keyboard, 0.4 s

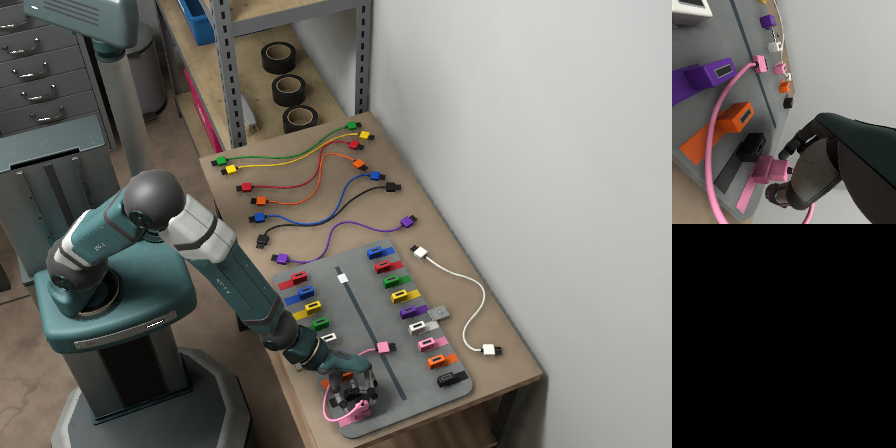R 45 1387 709, 25 80 -55, 95 -10 29, 22, tips 10 20 124, 15 70 126, 7 45 64. Base. Camera 1434, 0 76 65, 100 0 0

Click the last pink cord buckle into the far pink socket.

> a8 r30 w16 i3 e1 l1 z3 thumb 2 4 0 index 0 -3 1 middle 0 0 7
